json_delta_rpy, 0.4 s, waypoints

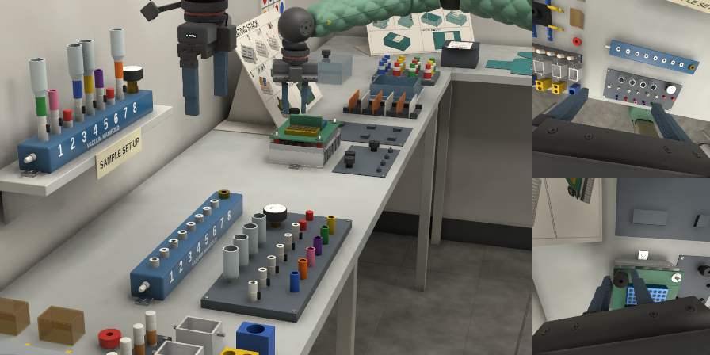R 786 -263 91, 0 0 -100, -96 -29 0, 34. L 693 556 329, 0 0 -100, 0 -100 0, 110. Base. Camera 195 1803 678, 29 -90 -34, -95 -31 0

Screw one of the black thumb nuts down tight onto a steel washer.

{"right": {"rotation": {"roll": 0.0, "pitch": 0.1, "yaw": 50.6}}, "left": {"position": {"x": 0.2, "y": 0.1, "z": 0.1}, "rotation": {"roll": 0.1, "pitch": -0.1, "yaw": 0.0}}}
